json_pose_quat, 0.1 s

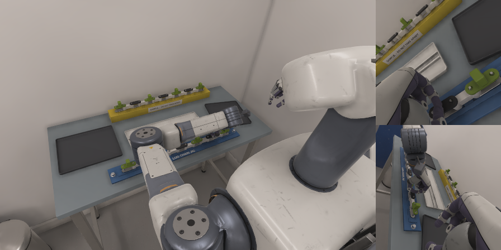R 419 -410 201, 13 22 -97, 48 84 26, 15, tips 15 26 124, 15 67 125, 6 44 74, -10 40 66, -21 39 59. L 498 -154 38, 0 0 -100, -100 1 0, 0, tips 17 -39 106, 19 -50 107, 7 -45 63, -10 -43 56, -22 -42 51. Base. Camera -21 321 712, 62 -41 -67, -49 -87 8
{"right": {"position": [0.419, -0.410, 0.201], "rotation": [0.033, 0.257, 0.958, 0.126], "gripper": 0.015, "thumb": [0.015, 0.026, 0.124], "index": [0.015, 0.067, 0.125], "middle": [0.006, 0.044, 0.074], "ring": [-0.010, 0.040, 0.066], "little": [-0.021, 0.039, 0.059]}, "left": {"position": [0.498, -0.154, 0.038], "rotation": [0.002, 0.704, -0.710, -0.001], "gripper": 0.000, "thumb": [0.017, -0.039, 0.106], "index": [0.019, -0.050, 0.107], "middle": [0.007, -0.045, 0.063], "ring": [-0.010, -0.043, 0.056], "little": [-0.022, -0.042, 0.051]}, "base": [0.000, 0.000, 0.000]}

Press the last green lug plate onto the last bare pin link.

{"right": {"gripper": 0.014, "thumb": [0.015, 0.025, 0.124], "middle": [0.006, 0.044, 0.075]}, "left": {"position": [0.498, -0.154, 0.041], "thumb": [0.017, -0.038, 0.105], "index": [0.019, -0.052, 0.107], "ring": [-0.010, -0.043, 0.057], "little": [-0.022, -0.041, 0.051]}}
